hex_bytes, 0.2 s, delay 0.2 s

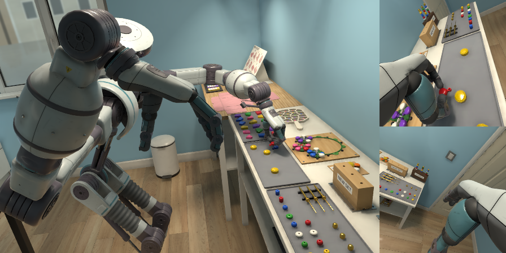R -55 247 543, 0 100 0, 99 0 -15, 119, tips 21 -14 152, 30 130 154, 6 130 155. L 306 647 1267, -1 100 0, -49 -1 87, 7, tips 24 -38 133, 27 -75 136, 9 -55 82. Camera 1546, -5 37 93, 99 13 0

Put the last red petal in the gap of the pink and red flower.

8008008008008008000008008008008008008008008008006426B28128067FD4A8FFF8037E57F580281B7F4800800800
